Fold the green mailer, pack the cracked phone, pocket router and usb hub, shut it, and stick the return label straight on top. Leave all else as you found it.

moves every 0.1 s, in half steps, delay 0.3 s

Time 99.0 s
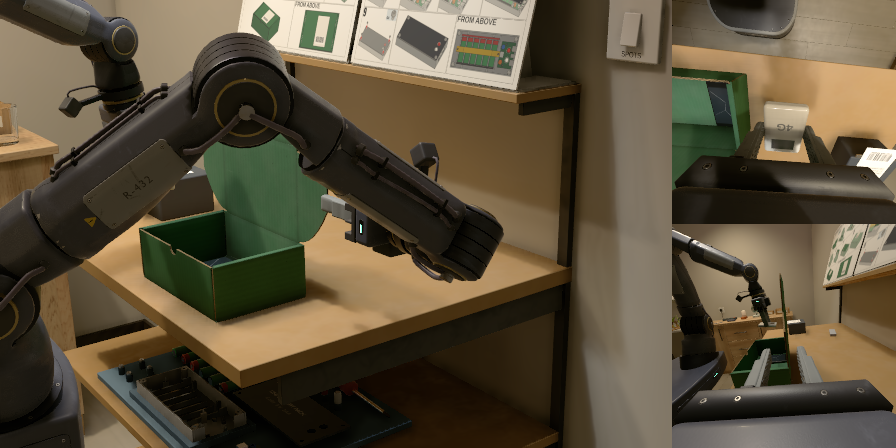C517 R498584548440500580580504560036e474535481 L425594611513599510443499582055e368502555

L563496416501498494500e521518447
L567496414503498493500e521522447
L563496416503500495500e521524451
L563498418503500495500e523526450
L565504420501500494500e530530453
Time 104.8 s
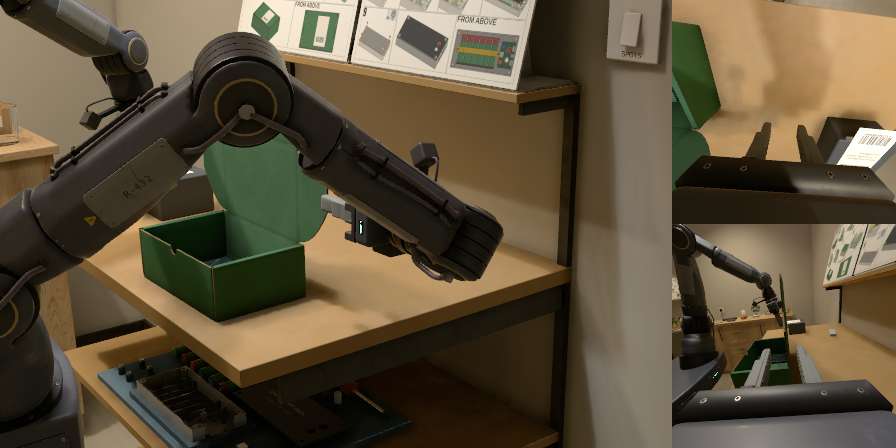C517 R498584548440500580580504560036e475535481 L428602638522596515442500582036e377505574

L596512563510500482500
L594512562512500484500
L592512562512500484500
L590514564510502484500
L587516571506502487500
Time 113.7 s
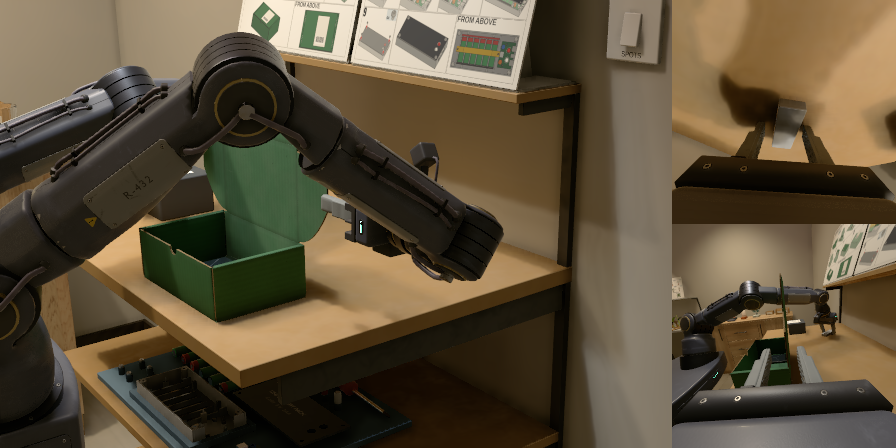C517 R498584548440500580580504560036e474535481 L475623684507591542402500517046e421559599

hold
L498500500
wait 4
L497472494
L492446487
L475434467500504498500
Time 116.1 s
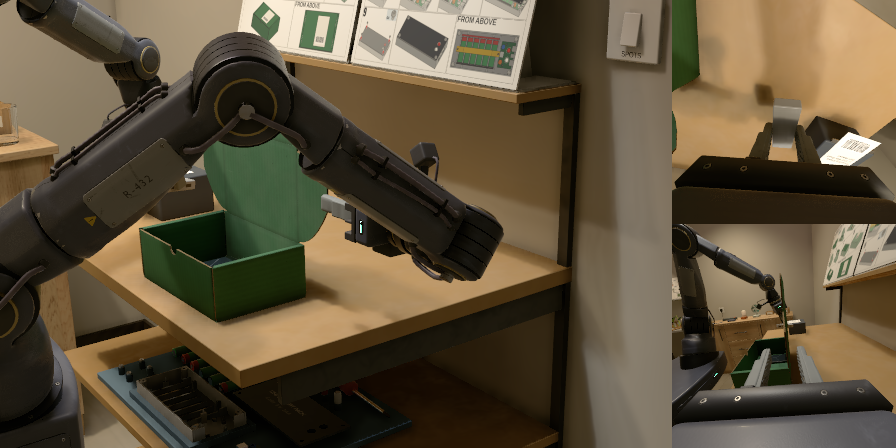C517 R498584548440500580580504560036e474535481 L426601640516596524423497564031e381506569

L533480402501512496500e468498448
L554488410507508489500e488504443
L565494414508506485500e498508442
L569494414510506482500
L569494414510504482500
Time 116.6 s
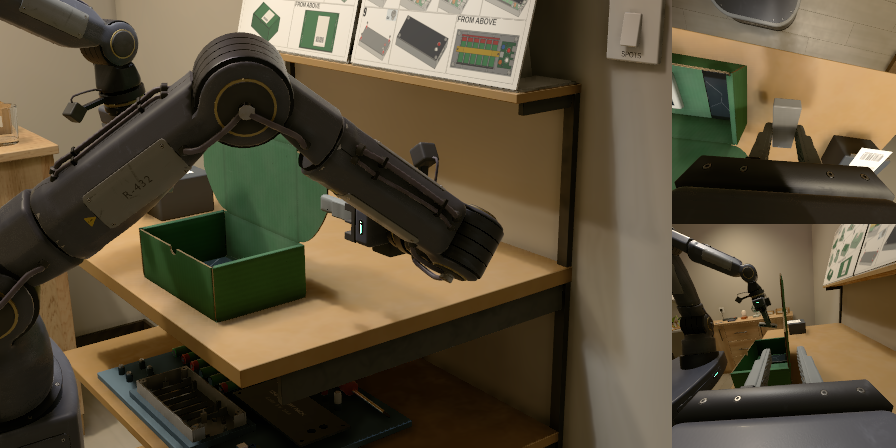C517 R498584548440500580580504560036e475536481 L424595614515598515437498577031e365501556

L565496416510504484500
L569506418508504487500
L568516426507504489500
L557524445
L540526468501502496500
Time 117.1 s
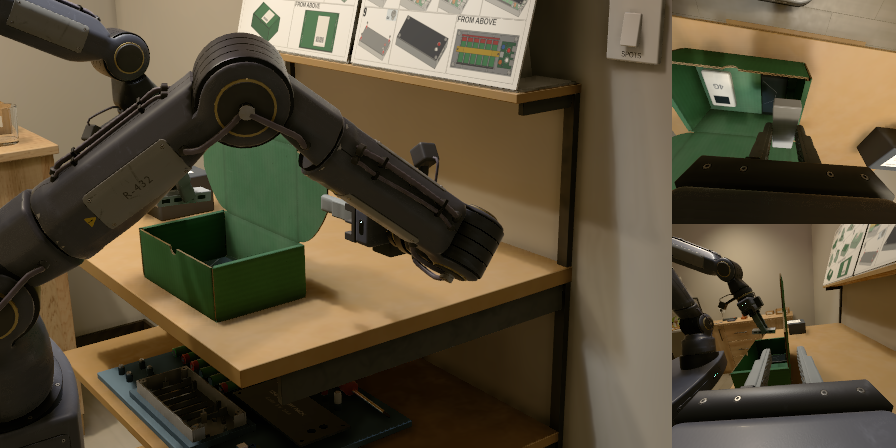C517 R498584548440500580580504560036e474536481 L442594591529593522440499580031e365505540

L520516485
hold
L498498500
hold
hold
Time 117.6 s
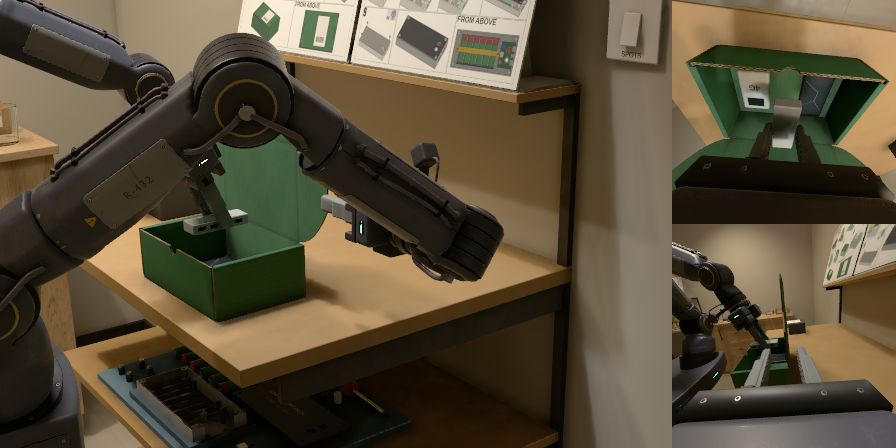C517 R498584548440500580580504560036e474535481 L455599578534591525442499581031e373510531

hold
L496498503
hold
L496498503
hold
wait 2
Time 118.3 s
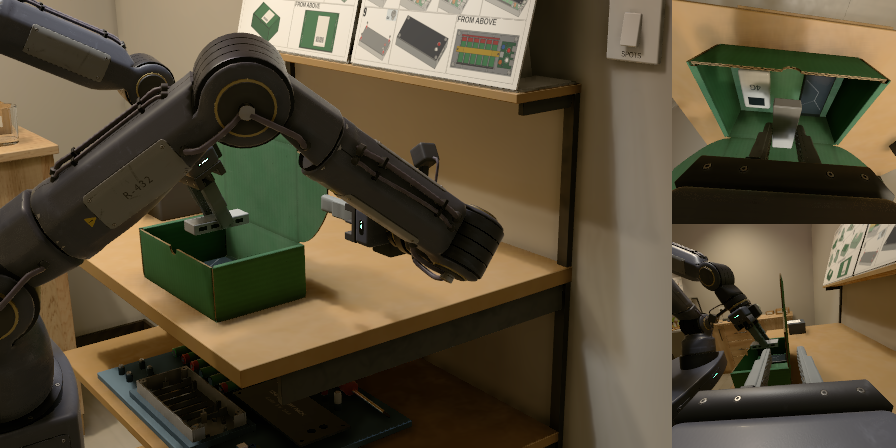C517 R498584548440500580580504560036e474535481 L455599578534591525442500581031e373510531

L498534500e522508497
L498572500e540516498
L498588500e551520505
L498580500e548516511
L496560501e538512513
L496534501498500498500e523508509
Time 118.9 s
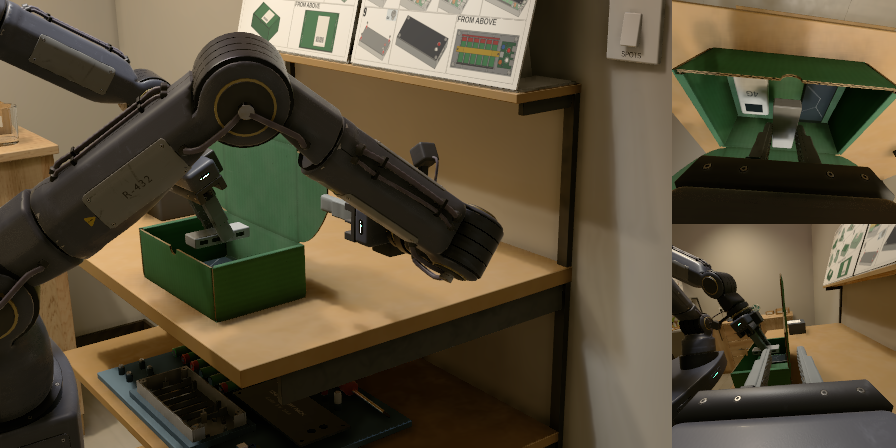C517 R498584548440500580580504560036e474536481 L456609578534591525442499581031e380513531

L496518499e513504506
L498512500500500500510
L498504500500500500505
L498500500
hold
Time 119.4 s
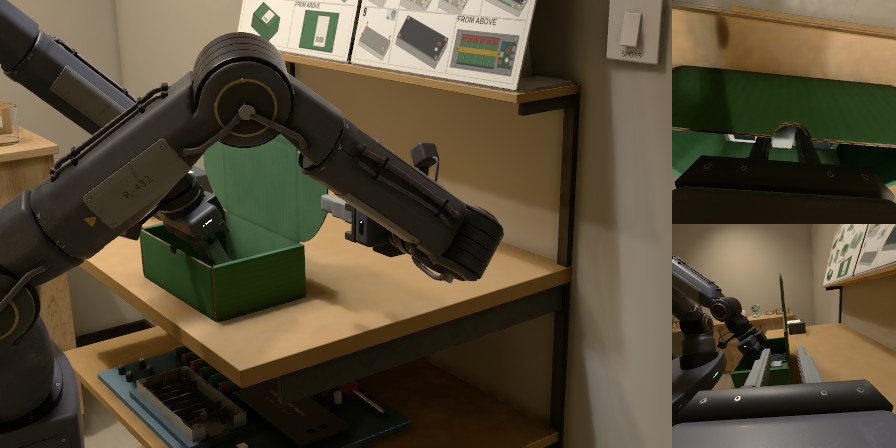C517 R498584548440500580580504560036e474535481 L455621578534591524442500581031e386515533

hold
hold
hold
hold
L498494500
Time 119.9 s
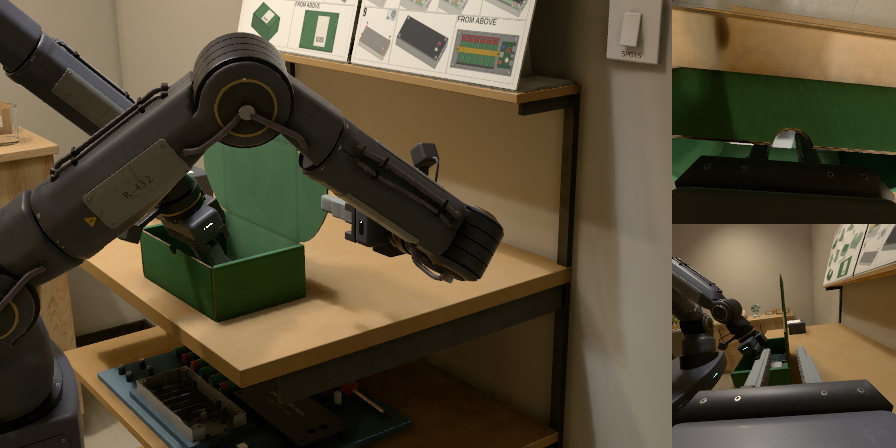C517 R498584548440500580580504560036e474535481 L455622578534591524442500581036e387515533

L498472500
L498446500
L498418500
L496402501
L487400508494498503500
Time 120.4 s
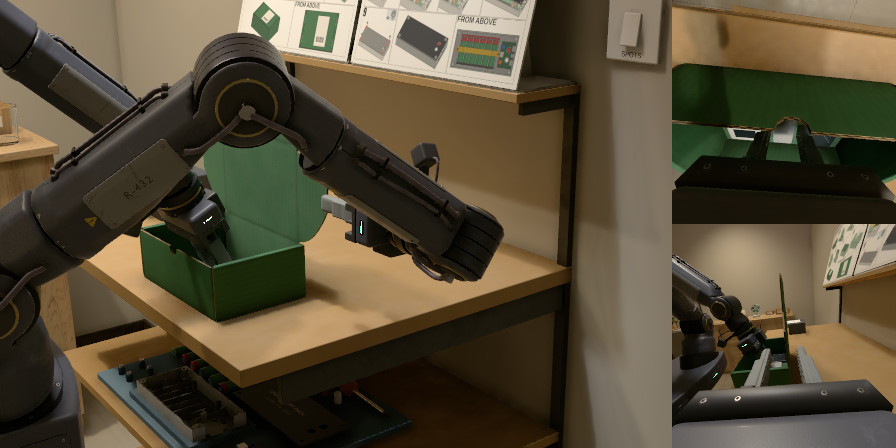C517 R498584548440500580580504560036e474535481 L455618578534591524442500581036e385514533

L474414516487494506500
L459446526477490507500
L450476531469490510503e482474561
L445494538467488511500e491478568
L446498536467488511500e493482568
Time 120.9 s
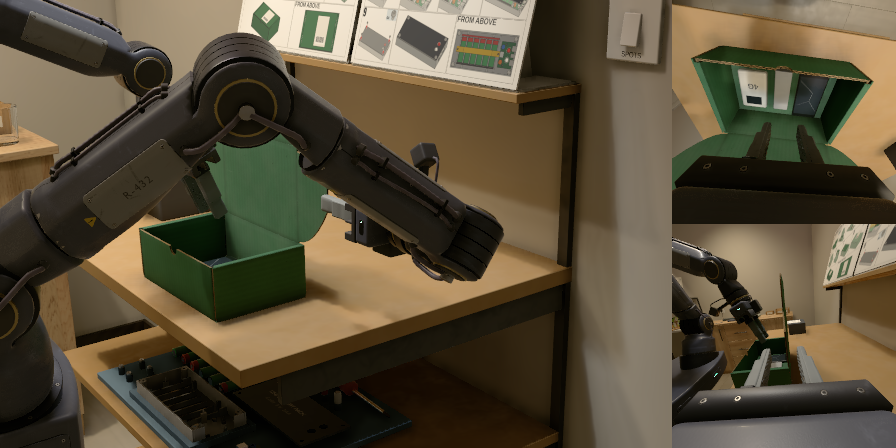C517 R498584548440500580580504560036e474535481 L452595580532593519440504580036e371508535

L444498534467488513500
L446496534465488513500
L454496533467488511500
L462496530469486508500
L472496528467484509500
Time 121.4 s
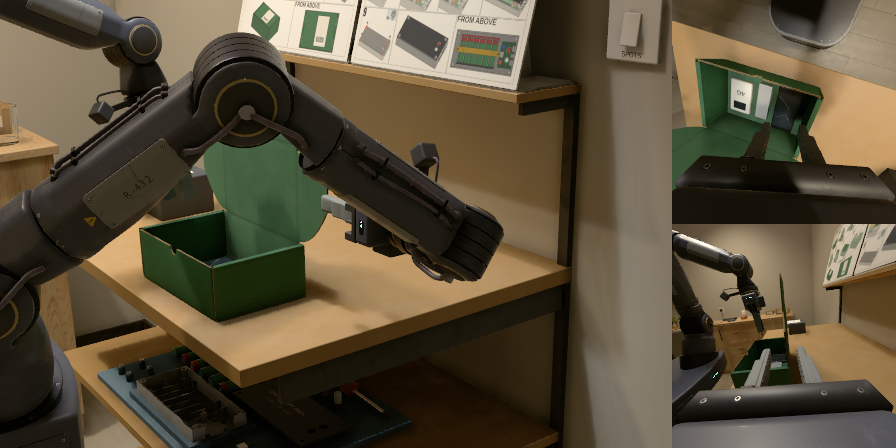C517 R498584548440500580580504560036e475535481 L437593590520597489429522567039e367501556

L479496525467484509500
L485498524467484509500
L489498522469484506500
L493496523469482506500
L495494521469482506500
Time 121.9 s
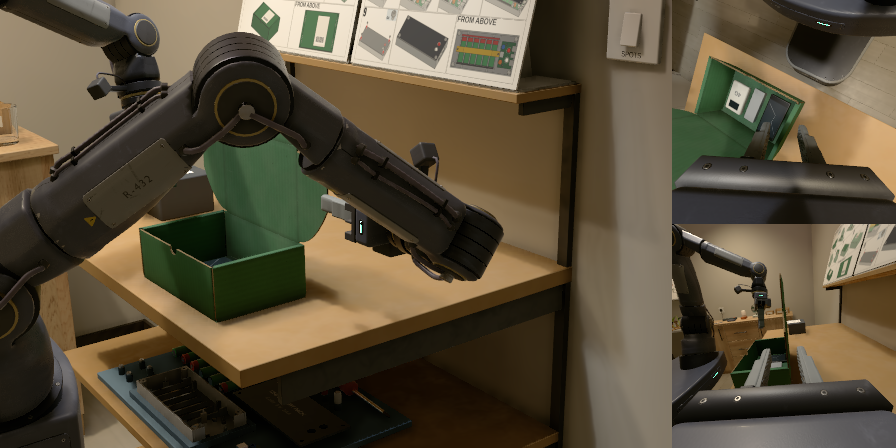C517 R498584548440500580580504560036e474535481 L430592597516592463419533548039e372502569

L495496521467484507500
L495496523467484507500
L495494523469482506500
L495494521469482506500
L495494523468482504500e532530544
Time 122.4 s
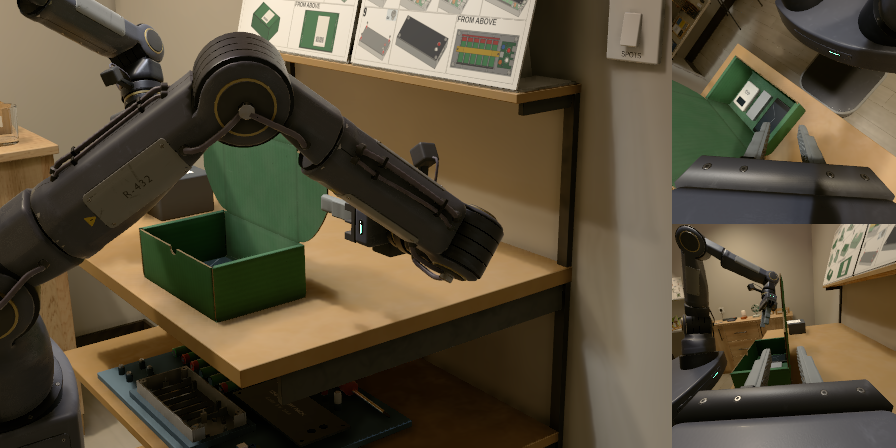C517 R498584548440500580580504560036e474535481 L429591603517580442411538526039e379506579

L495496523468482504500e529530544
L495494525469482506500e515528552
L495492525469482506500e502526558
L497494525467482507500e495526561
L497494525467482507500e492526560
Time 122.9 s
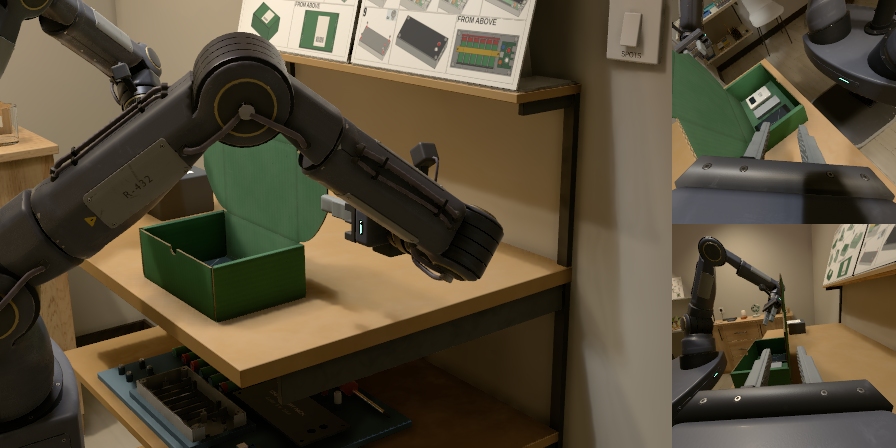C517 R498584548440500580580504560036e474535481 L428590610525559423407536497039e387514593

L497494525467482507500e490528556
L497492525468484504500e487526552
L497492525468484504500e485526549
L498492527469482506497e482526547
L498494529469482506500e480528545
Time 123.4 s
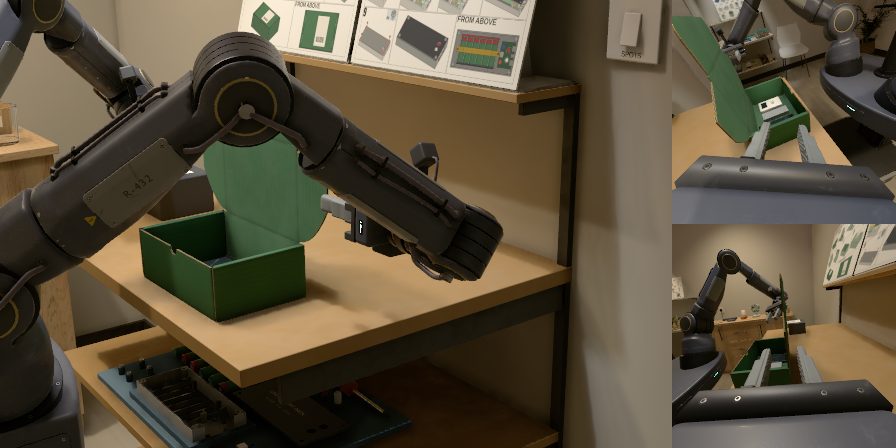C517 R498584548440500580580504560036e474535481 L428589616535538414407527474039e385519605

L498492529469482506500e478526544
L502492528469482506500e478526542
L508490527469482506500e479526537
L530488524471484506500e483526535
L553486519476486503500e488526530
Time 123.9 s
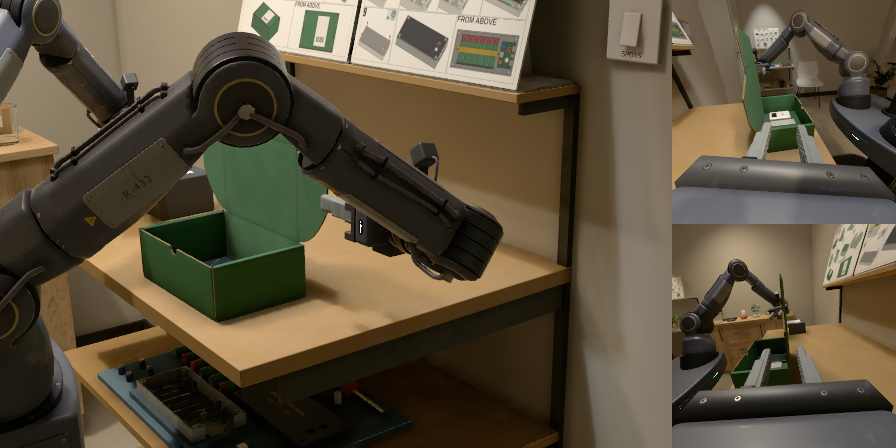C517 R498584548440500580580504560036e474535481 L428587623547515413412511454036e380526618

L560488512486490502500e493522523
L553490503494496501500e498518514
L528492498e501508506
L510496499e500504502
hold
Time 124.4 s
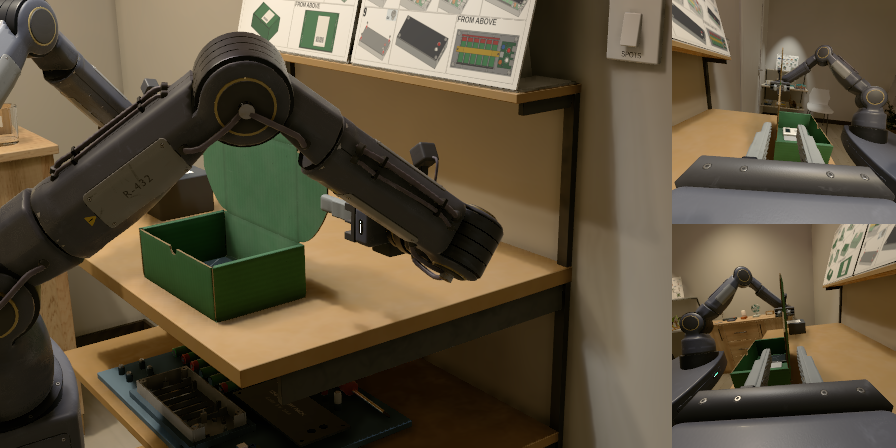C517 R498584548440500580580504560036e474535481 L440584629556500417417497444036e376533626

hold
hold
hold
L500500498
L499500496
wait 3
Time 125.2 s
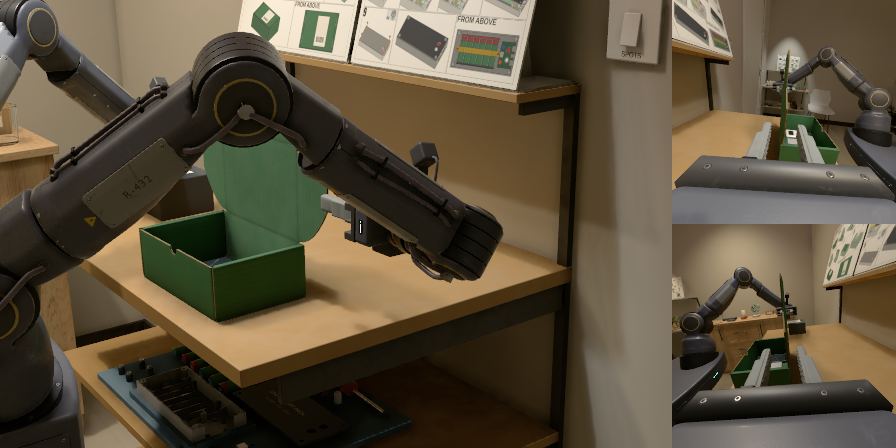C517 R498584548440500580580504560036e474535481 L442584629556500417417497444036e376533627

R489498520502496498500 L510500482e498498500
R480498541502492498500 L523498464502502498500e494494499
R471500549 L528498456
R467500541 L526498458
R479498523 L514498472
hold
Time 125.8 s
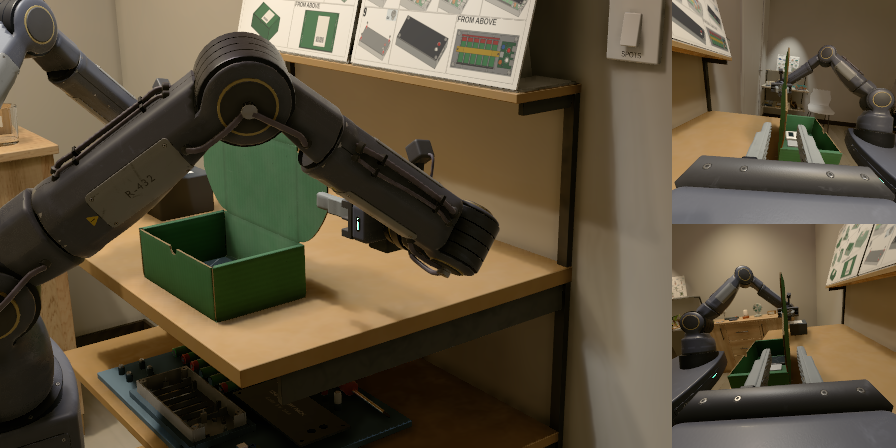C517 R495584554437500578578503563036e474535484 L445584624556500417417498444036e375532626

R498498498500500500500
R498498498500500500464 L498500500500500500464
hold
hold
hold
hold
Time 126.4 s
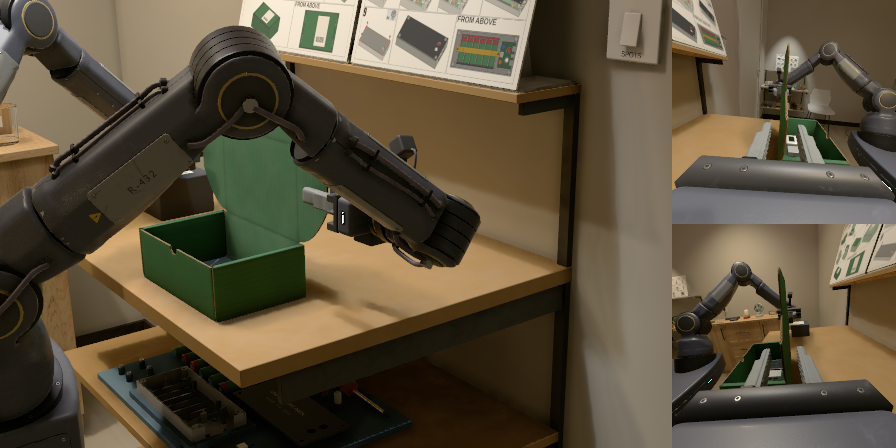C517 R492584558437500578578503563036e474534485 L448584619556500417417498444036e376531625

hold
hold
hold
hold
hold
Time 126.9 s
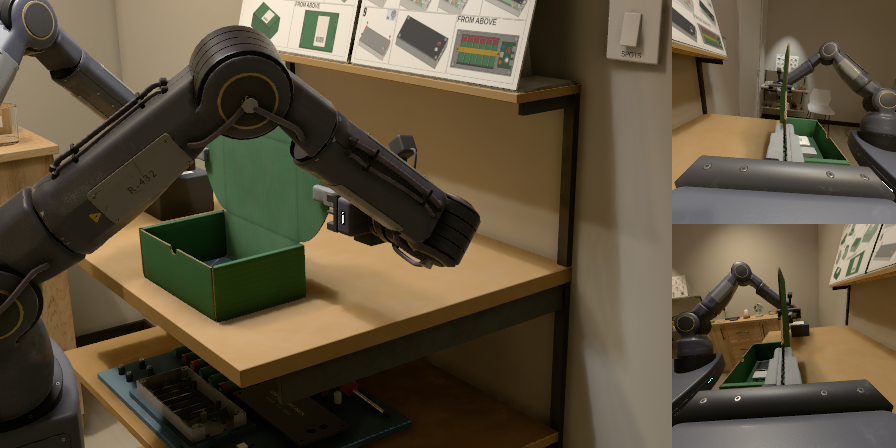C517 R492584558437500578578503563002e474534485 L448584619556500417417498444002e376531625

R497498496500506500500 L497498496500492500500
R493498495500516500500 L495498495500484500500
R489498493500524500500 L491498491500476500500
R487498492500530500500 L488498490500472500500
R485498492500534500500 L488498488500468500500
R483498492498536500500 L488496488500464500500
R483498492498538500500 L490496487500462502500
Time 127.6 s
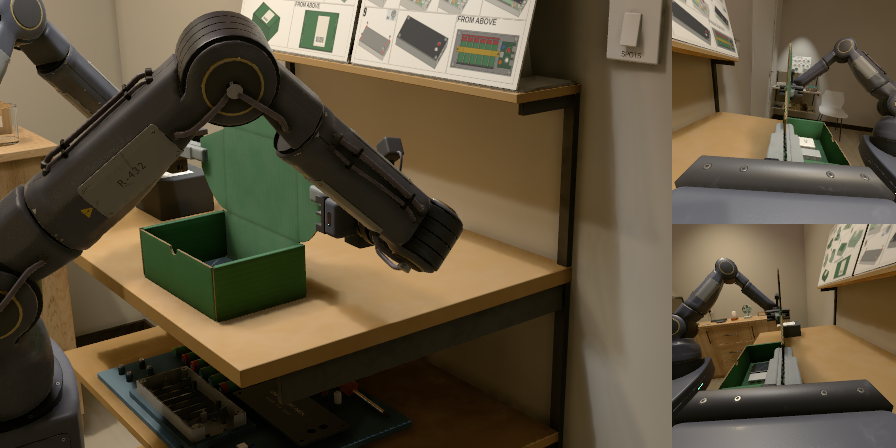C517 R491584557448500586586502552002e471530482 L447584618566500425425498434002e372527623

R483498494498538500500 L490496487500464502500
R483498496500536498500 L492498485500464500500
R482498499500536498500 L492498485502462500500
R482498499500536500500 L494498485500464500500
R482498499498536500500 L494498485500466500500
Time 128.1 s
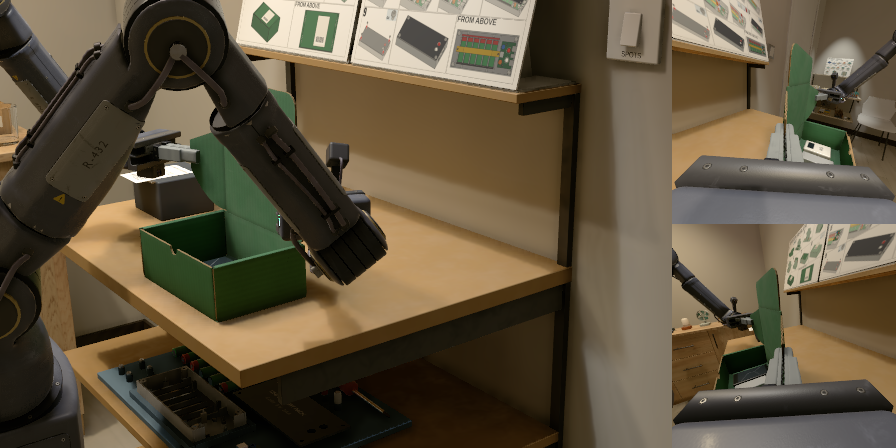C517 R487583556481501598598502519002e460520474 L444584615587501451451498413002e362518616

R482498501498534500500 L496498484500466500500
R484498502500532500500 L496498484500468502500
R488498502500524500500 L496498488500476500500
R490498501500518500500 L499498490500484500500
R494500501500508500500
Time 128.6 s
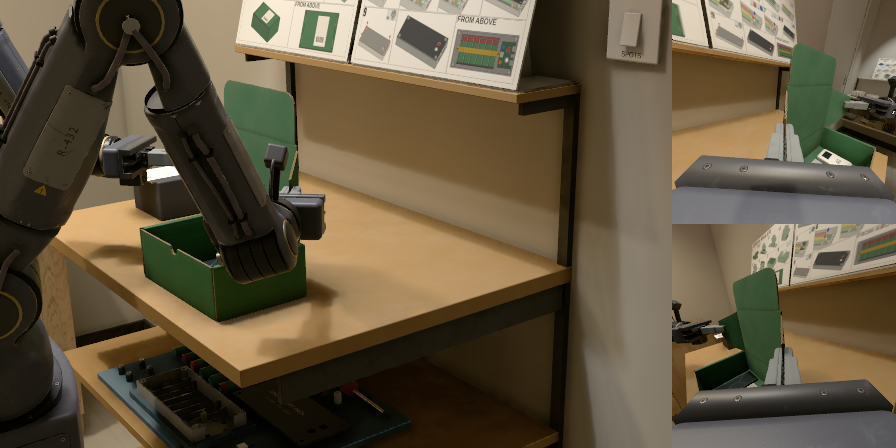C517 R483583556515502599599502485002e451513470 L443584611599501483483498401002e355512609

R498498500500498500500 L500498498500502500500
R504498499500484500500 L501498504500514500500
R508498499502474500500 L501498508500524498500
R512498498502468500500 L502498512500532498500
R514498498502466500500 L504498514500536498500
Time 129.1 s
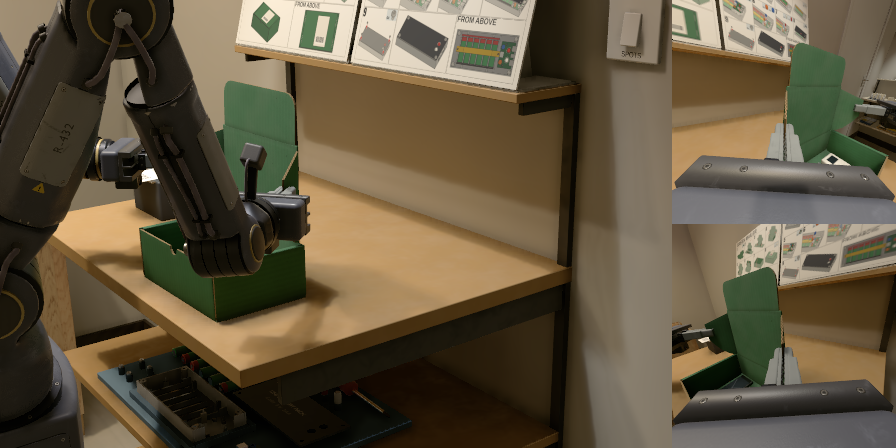C517 R481583556524502597597502476002e448512470 L443584610600502491491498400002e354511607

R514498500502464500500 L504498514500536498500
R512500500500464500500 L504498512500536500500
R512498502500464500500 L506498511500534500500
R510498503502470500522 L505498509500530498522
R504498501502482500500 L503498506500518498500
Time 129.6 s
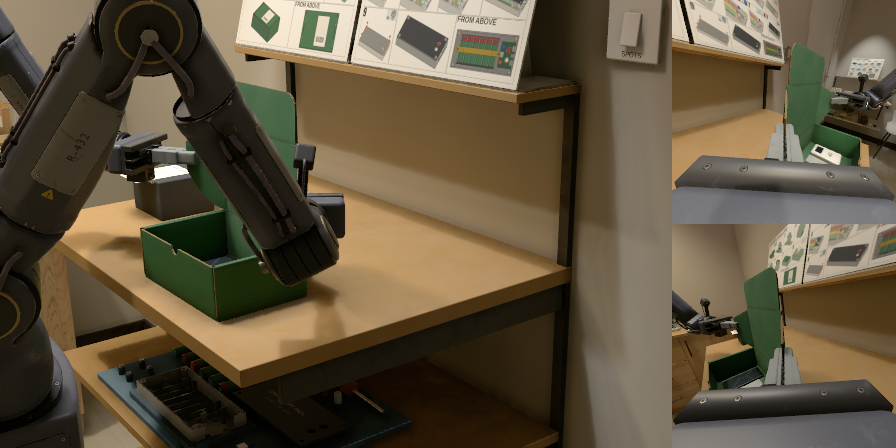C517 R485583556493501600600502507002e455516471 L444584614592501461461498408002e357515613

R500498500 L500498500
R498498498500500500500 L497496496500500500500
R498498500 L500498498
hold
hold
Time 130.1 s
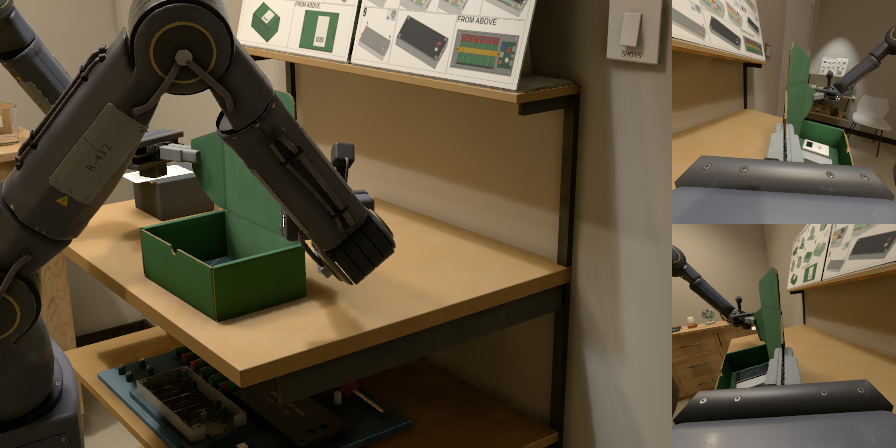C517 R487584556474501597597503526002e461521474 L445584615583501445445497417016e362519617

L498498500
R499498494 L494498501
R504498473 L478498513
R512496456502500498515 L461496526502502498515
R519492463507494489500 L470490529509508491500
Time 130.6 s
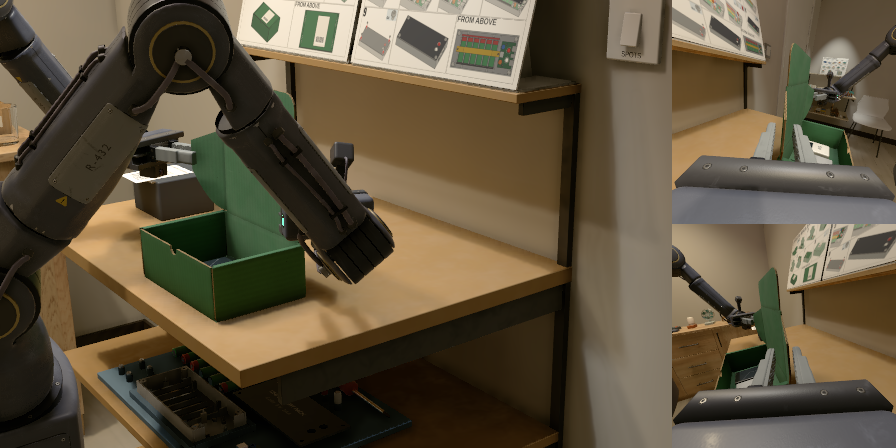C517 R487584556475501597597503525024e461521474 L445584616583501445445497417024e362519617

R522486483509486479516 L489486526516514484530
R522484501512482474500 L509484521519516479500
R520482509514482474517 L516482516521516479540
R518482514514482474500e523522523 L520482513523518479532
R518482514512482472517 L520482511521518479533
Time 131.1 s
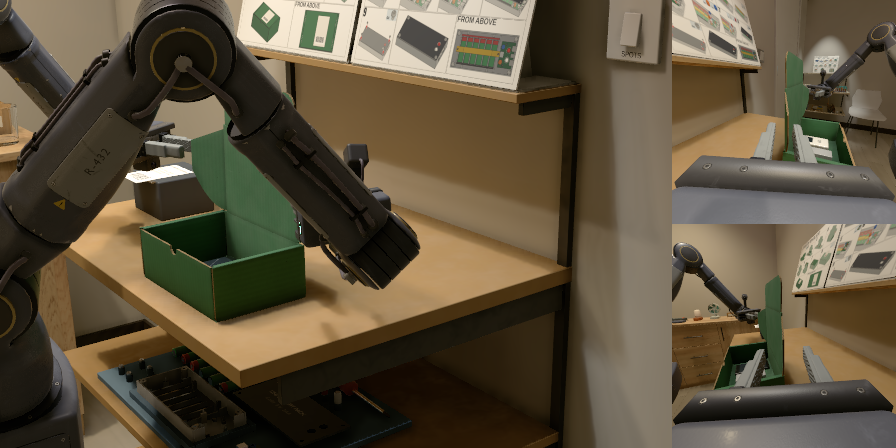C517 R492581549467499594594488533054e464523472 L440581623579498438439511422038e362522621

R518482516512484472500 L518482514521518479500
R520482513514484474517 L518482514521518477519
R518482514514482474500 L518484514521516477500
R518484514512482474509 L518486514519516479509
R514486510511486478500 L516486510516514484500
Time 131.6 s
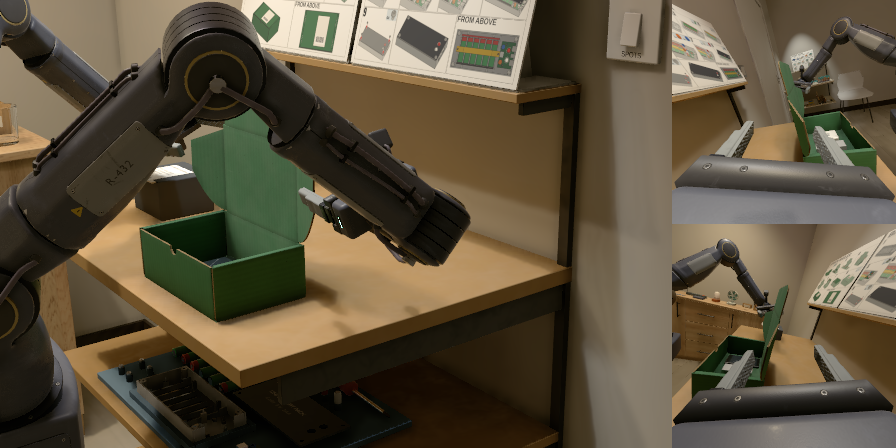C517 R498577553451498587581462544099e470529477 L446577627567498425432539438099e368527625

R509492507508492485500 L509490507512510488500e521514503
R505494503505496491500 L504492501
R500496500
hold
hold
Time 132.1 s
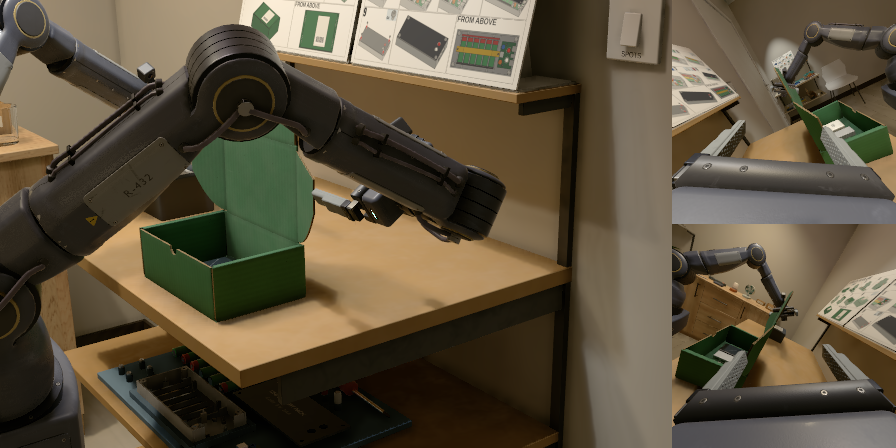C517 R501574556442500581568445549108e473534481 L449574629558500419432555452108e372531627

R502500502 L501498496
R503500508500502500500 L505498491500502500500
R498498512 L508498487
R492498513 L508500485
R490498512 L506498487
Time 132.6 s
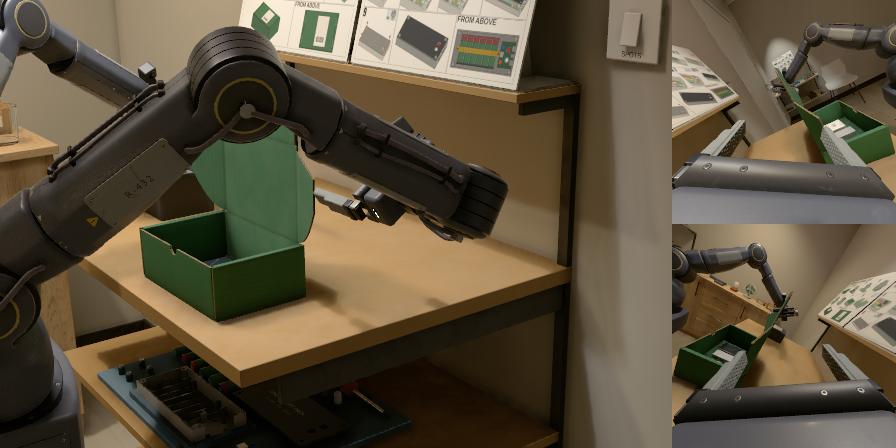C517 R502574556442500581568445548108e474534481 L450574629558500419432555451108e373531626

R489498508 L503498490
R480498499 L496498486
R467498493 L491498479
R461498495 L488498473
R459498498 L487498467
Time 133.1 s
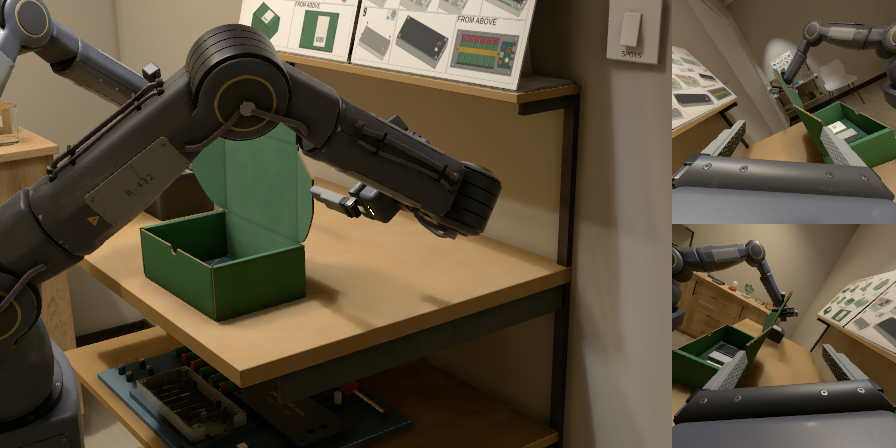C517 R500574559442500582568445548108e473534482 L452574626557500418432555452108e373531626

R460498502 L491498463
R460498506 L492498461
R463498511 L496498460
R464498515 L500498460
R466498519 L507498461
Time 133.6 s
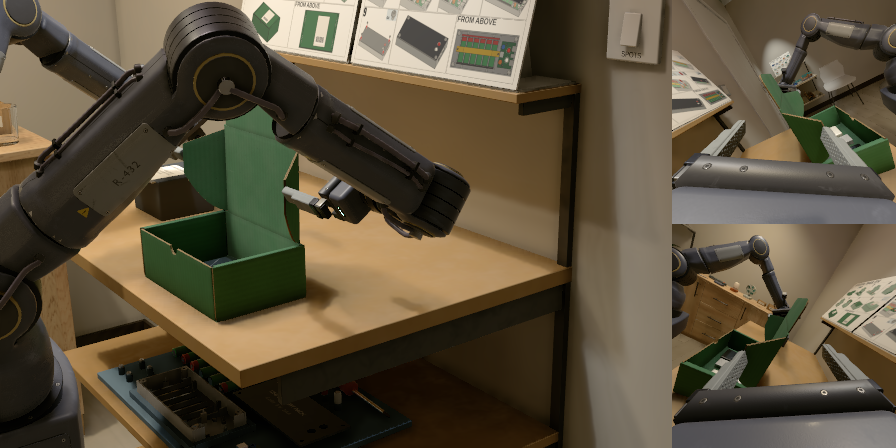C517 R490574559442500582568445548108e469528480 L449574618557500418432555452108e371527623

R469496523498500502500 L511498462
R478496527495500509500 L518496469495500507500
R486496530490500516497 L523496477488500516497
R490502532483500525500 L526502482483500525500
R492510529480502529484 L526510482480500529484
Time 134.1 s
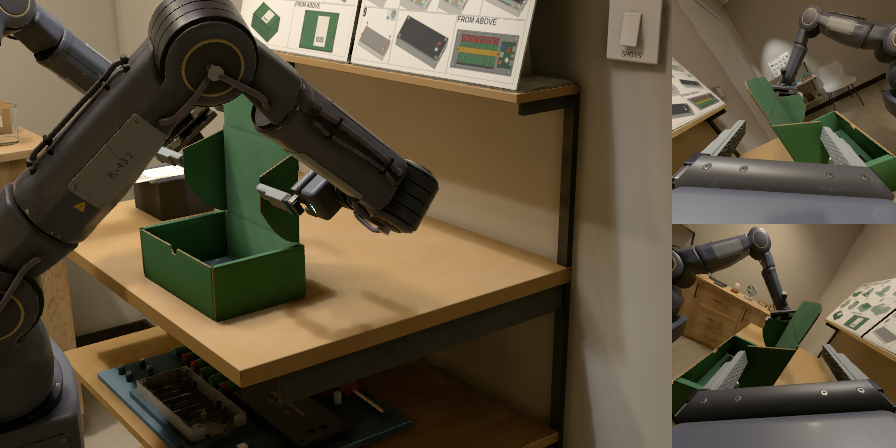C517 R482574564442500582568446549108e466525480 L451574608557500418431555452108e370523620

R489516526478502531500 L522516483478498529500
R489516522478500531477 L518516481478498529462
R486516518480500529500 L513514480480498529500
R484514516482502527464 L509514479482500527461
R481512511481502525500 L505512479481500525500
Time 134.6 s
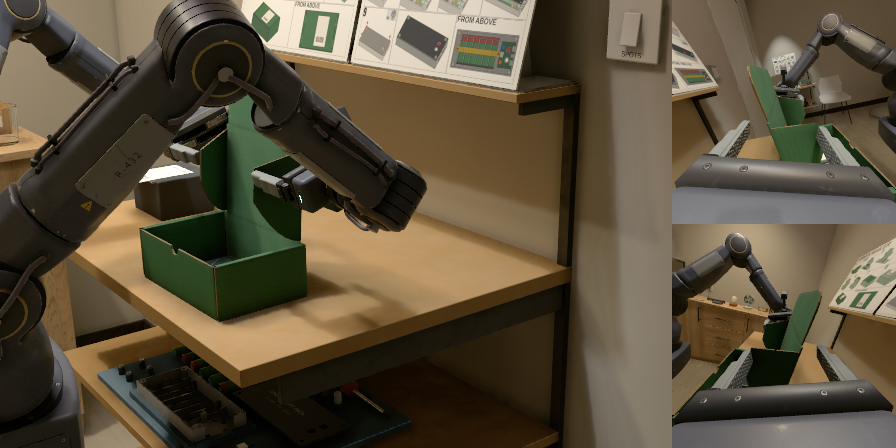C517 R479577572442500581579476556078e467526485 L458577603557500418421524444081e375525619

R483510508483500525470 L503510481483500525470e515500492
R489506510490500516500 L504504487490500516500
R495502511497500505486 L509502493497500505486
R500498512 L512500498
R504498512 L512500500
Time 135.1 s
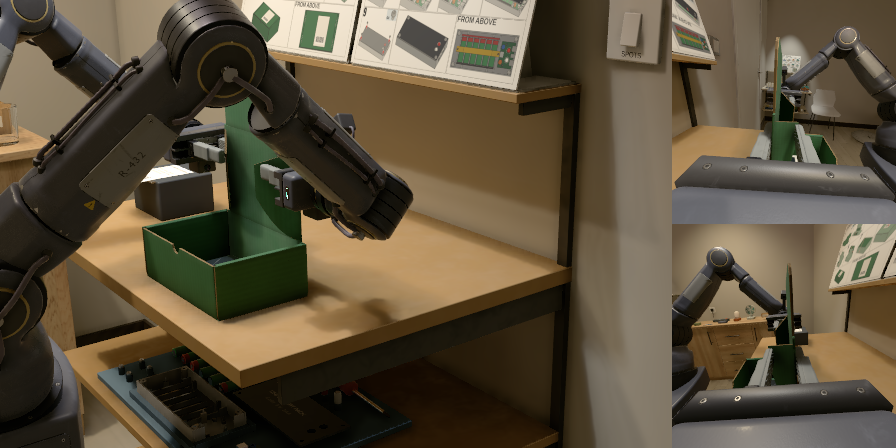C517 R476580575443500582582502557026e467527488 L460580599557500418418498443027e378525617

L508498501
L502498500
R498498500 L498498498500498500500
R498498500500500500492 L498498500500498500494
R498498500500500500492
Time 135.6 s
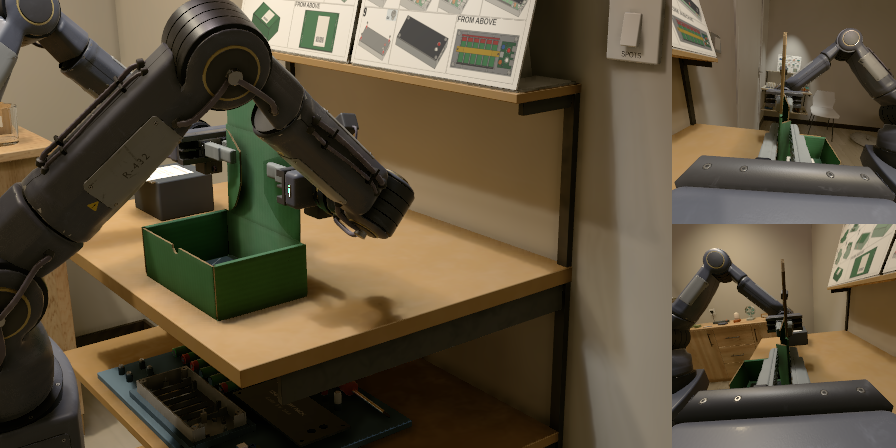C517 R477580577442500582582503558015e468528489 L462580599557500418418498443015e380526618

R498498500500500500492
hold
hold
hold
hold
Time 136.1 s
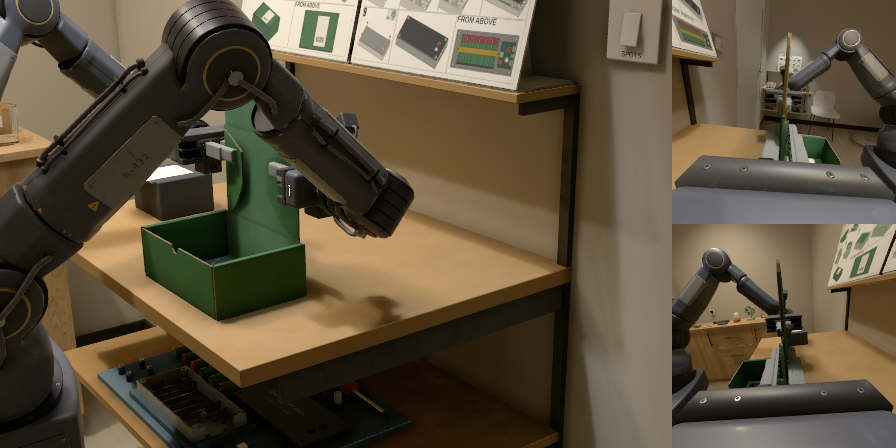C517 R477580578442500582582503558009e468528489 L462580599557500418418498443010e379526618

hold
R495498495500500500517 L500498498500500500495
R492498489500500500540 L500498498500500500495
R497498476e495492495 L498498498500498500495
R503498465500500500529
R514498454
R525500448 L500498498502500498500
